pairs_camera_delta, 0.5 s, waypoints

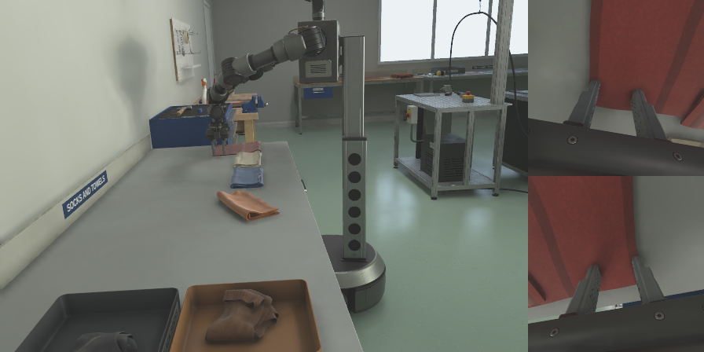R -243 -178 2466, 5 96 27, -100 6 0, 40. L -234 -124 2275, 5 96 27, 100 -6 1, 40. Base. Camera 1321, -5 -96 -27

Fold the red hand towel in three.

R: position x=+3 y=+5 z=+1 grip=-8 | L: position x=+3 y=+4 z=+2 grip=-8 | base forward=+0 left=+0 turn_left=+0.0
